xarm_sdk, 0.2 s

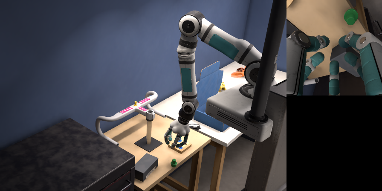R 394 137 137, 24 12 -96, -10 99 10, 36, tips 0 -26 147, 24 -8 147, 16 21 147, -15 21 147, -25 -8 146. Base. Camera -636 1321 1251, 65 -60 -47, -66 -75 4
arm.set_servo_cartesian([394.4, 137.1, 136.7, 174.0, 14.7, -175.8])
arm.set_gripper_position(196)
arm.move_thumb(0.0, -26.3, 146.9)
arm.move_index(24.2, -7.7, 147.0)
arm.move_middle(15.6, 21.1, 146.8)
arm.move_ring(-15.1, 21.1, 146.9)
arm.move_little(-24.5, -8.1, 146.4)
base.move(0.0, 0.0, 0.0)

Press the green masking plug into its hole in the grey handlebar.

arm.set_servo_cartesian([363.1, 136.5, 99.0, 173.9, 17.2, -174.4])
arm.move_thumb(0.0, -26.4, 146.9)
arm.move_index(24.4, -7.7, 147.0)
arm.move_middle(15.7, 21.2, 146.7)
arm.move_ring(-15.1, 21.3, 146.9)
arm.move_little(-24.6, -8.2, 146.4)
